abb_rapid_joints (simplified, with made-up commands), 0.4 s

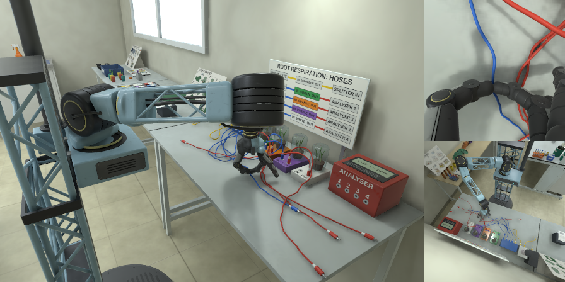R joints 58 79 70 119 88 -67 -92, 629 -65 30, 5 -3 -100, 88 -48 6, 0, tips 0 -13 159, 30 108 170, 0 6 162, -30 108 170. Torso joints 608. Base. Camera -23 -839 659, 46 78 -43, 86 -51 0
MoveAbsJ [58.2,78.7,70.4,118.6,87.5,-67.3,-92.0], v10, fine, tool0;
g_MoveTo 0.0;
Set_thumb [0.0,-12.8,159.3];
Set_index [30.3,108.0,169.8];
Set_middle [0.0,6.3,161.9];
Set_ring [-30.3,107.9,169.9];
Set_torso [608.2];
Set_base [0.0,0.0,0.0];

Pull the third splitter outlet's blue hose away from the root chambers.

MoveAbsJ [57.8,78.6,70.5,120.4,86.9,-67.5,-89.7], v40, fine, tool0;
Set_thumb [0.0,-3.3,153.3];
Set_index [30.3,99.4,174.4];
Set_middle [0.0,-9.7,150.9];
Set_ring [-30.3,101.1,174.0];
